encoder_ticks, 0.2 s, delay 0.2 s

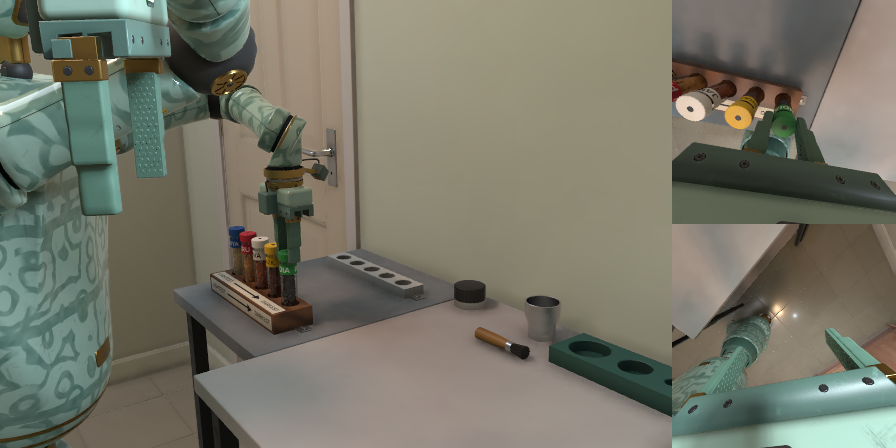R joints 122 -14 64 103 0 149 19, 347 -454 1191, 0 0 -100, 0 -100 0, 110. L joints 116 56 -111 124 121 -93 125, 416 232 929, 0 -1 -100, 50 -86 1, 31. Torso joints 272. Base. Camera 466 -880 1261, 3 97 -25, 100 -4 -3
3431,1892,2779,3220,2044,3740,2264,110,3364,2681,789,3464,3425,987,3470,31,272,0,0,2048

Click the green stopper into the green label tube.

3432,1892,2779,3220,2044,3740,2264,110,3376,2679,790,3463,3447,973,3473,21,272,0,0,2048
